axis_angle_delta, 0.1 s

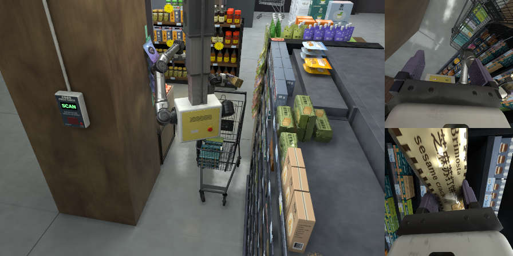R 353 -388 1272, 7 -99 -15, 14 -14 98, 50. L 557 5 1361, 0 0 -100, 0 -100 0, 94. Base. Camera -1615 446 2203, 81 -20 -55, -25 -97 -1

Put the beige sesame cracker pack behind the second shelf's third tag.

right position: -2.9 0.2 5.1; rotation: -0.24 -0.49 -0.84 5.4; gripper: 4.7
left position: 0.0 0.0 0.0
base: 0.0 0.0 0.0
